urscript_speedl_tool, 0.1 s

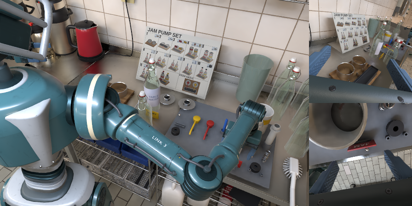R 299 714 509, -2 100 0, 90 2 -44, 89. L -500 546 938, 98 10 16, 16 1 -99, 110. Base. Camera 819, 0 68 73, 100 0 0

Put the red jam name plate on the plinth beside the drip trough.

speedl(in_tool([0.002, 0.005, 0.020, -0.04, 0.05, 0.01]), a=5) # right
rq_move(49) # right
speedl(in_tool([0.000, 0.000, 0.000, 0.00, 0.00, 0.00]), a=5) # left
rq_move(0) # left
set_base([0.000, 0.000, 0.00])
